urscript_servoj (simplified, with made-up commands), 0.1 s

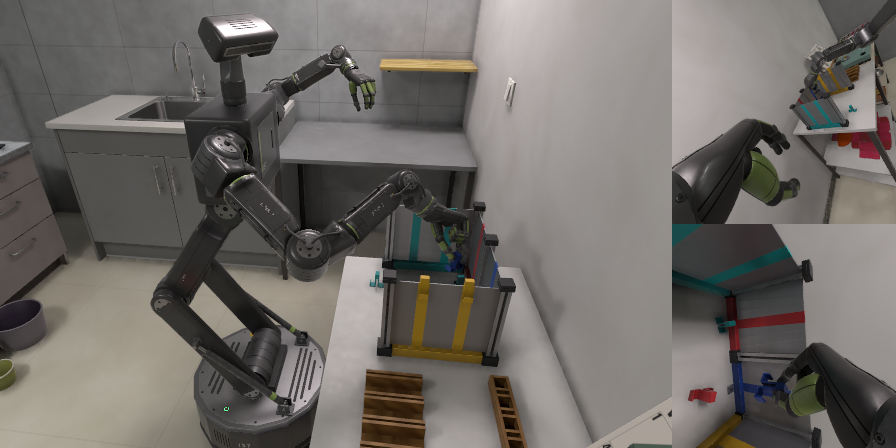R joints 57 33 -54 96 23 -77 2, 617 -203 193, 33 -50 -80, 83 55 -1, 1, tips 15 35 124, 17 56 126, 6 44 63, -10 41 57, -22 42 51. L joints 121 104 -91 102 131 -79 -44, 341 426 387, 22 -26 -94, -60 72 -35, 44, tips 15 -17 124, 23 -76 125, 6 -76 125, -10 -40 66, -21 -39 60. Torso joints 441. Base. Camera 427 -1115 793, -10 86 -50, 99 12 0
right: servoj([0.9974, 0.5784, -0.9426, 1.6758, 0.4081, -1.3439, 0.0325])
right: rq_move(254)
right: set_thumb([0.015, 0.035, 0.124])
right: set_index([0.017, 0.056, 0.126])
right: set_middle([0.006, 0.044, 0.063])
right: set_ring([-0.010, 0.041, 0.057])
right: set_little([-0.022, 0.042, 0.051])
left: servoj([2.1172, 1.8159, -1.5950, 1.7885, 2.2826, -1.3866, -0.7658])
left: rq_move(137)
left: set_thumb([0.015, -0.017, 0.124])
left: set_index([0.023, -0.076, 0.125])
left: set_middle([0.006, -0.076, 0.125])
left: set_ring([-0.010, -0.040, 0.066])
left: set_little([-0.021, -0.039, 0.060])
set_torso([0.441])
set_base([0.000, 0.000, 0.0000])

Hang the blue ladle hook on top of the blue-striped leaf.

right: servoj([1.0811, 0.5228, -0.9206, 1.5775, 0.3694, -1.4629, 0.0855])
right: rq_move(255)
right: set_thumb([0.018, 0.046, 0.120])
right: set_index([0.019, 0.043, 0.121])
right: set_ring([-0.011, 0.042, 0.056])
left: servoj([2.1175, 1.8169, -1.5947, 1.7891, 2.2829, -1.3872, -0.7656])
left: rq_move(136)
left: set_thumb([0.015, -0.016, 0.124])
left: set_ring([-0.010, -0.040, 0.065])
set_base([0.000, 0.000, 0.0002])
